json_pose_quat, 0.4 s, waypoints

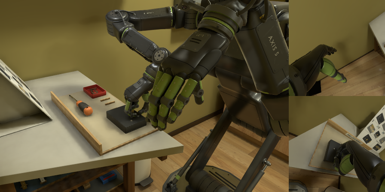R 414 -102 34, 0 -1 -100, 98 -21 0, 0, tips 18 37 107, 20 55 109, 7 45 63, -10 43 56, -22 42 51. L 558 226 265, 0 0 -100, -100 0 0, 96, tips 15 12 123, 21 -106 124, 4 -106 125, -13 -107 122, -28 -104 102. Base. Camera 833 483 470, -55 -71 -44, -80 60 2
{"right": {"position": [0.414, -0.102, 0.034], "rotation": [0.003, 0.779, 0.627, -0.004], "gripper": 0.000, "thumb": [0.018, 0.037, 0.107], "index": [0.020, 0.055, 0.109], "middle": [0.007, 0.045, 0.063], "ring": [-0.010, 0.043, 0.056], "little": [-0.022, 0.042, 0.051]}, "left": {"position": [0.558, 0.226, 0.265], "rotation": [0.001, 0.707, -0.707, -0.001], "gripper": 0.096, "thumb": [0.015, 0.012, 0.123], "index": [0.021, -0.106, 0.124], "middle": [0.004, -0.106, 0.125], "ring": [-0.013, -0.107, 0.122], "little": [-0.028, -0.104, 0.102]}, "base": [0.000, 0.000, 0.000]}

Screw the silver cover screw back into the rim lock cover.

{"right": {"position": [0.414, -0.101, 0.034], "rotation": [0.002, 0.779, 0.627, -0.003], "gripper": 0.006, "thumb": [0.018, 0.032, 0.108], "index": [0.018, 0.061, 0.109], "middle": [0.007, 0.044, 0.065], "ring": [-0.010, 0.043, 0.057], "little": [-0.021, 0.042, 0.051]}, "left": {"rotation": [0.000, 0.707, -0.707, -0.001]}}
